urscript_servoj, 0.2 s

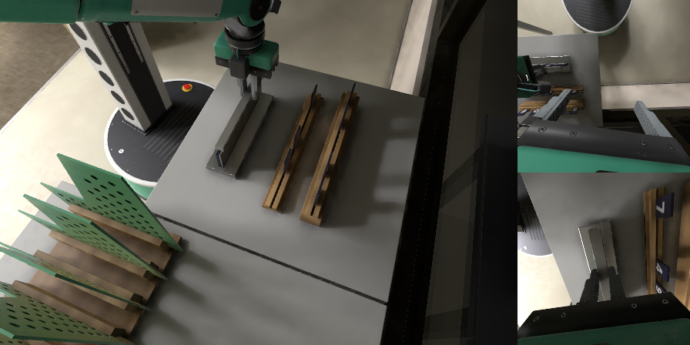R joints 116 26 -123 111 -74 63 -27, 512 -90 96, -1 0 -100, 98 21 -1, 17. L joints 97 35 -64 110 -73 115 -99, 481 138 318, 0 0 -100, 0 100 0, 110. Torso joints 505. Camera 808 -466 593, -30 39 -87, 83 56 -3
servoj([2.0230, 0.4494, -2.1382, 1.9459, -1.2863, 1.1053, -0.4717]) # right
rq_move(216) # right
servoj([1.6953, 0.6060, -1.1252, 1.9276, -1.2733, 2.0100, -1.7303]) # left
rq_move(0) # left
set_torso([0.505])

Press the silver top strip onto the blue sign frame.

servoj([2.0293, 0.4455, -2.1601, 1.9640, -1.2910, 1.0818, -0.4672]) # right
rq_move(255) # right
servoj([1.6961, 0.6055, -1.1251, 1.9262, -1.2730, 2.0108, -1.7308]) # left
